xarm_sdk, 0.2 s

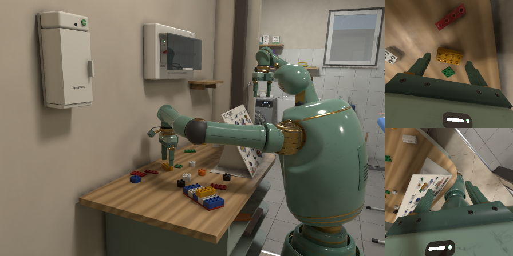R 432 -270 1140, 0 1 -100, -49 -87 0, 77. L 633 292 863, 0 0 -100, 86 -52 0, 84. Base. Camera -188 1291 1276, 56 -81 -20, -82 -57 2
right.set_servo_cartesian([432.3, -270.1, 1140.3, -179.9, 0.4, -29.2])
right.set_gripper_position(597)
left.set_servo_cartesian([633.0, 291.7, 863.1, -180.0, -0.1, 58.9])
left.set_gripper_position(652)
base.move(0.0, 0.0, 0.0)

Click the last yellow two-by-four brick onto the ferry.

right.set_servo_cartesian([432.2, -270.3, 1140.3, -179.8, 0.5, -29.3])
left.set_servo_cartesian([633.0, 291.6, 847.5, -180.0, -0.1, 58.9])
base.move(0.0, -0.1, 0.0)
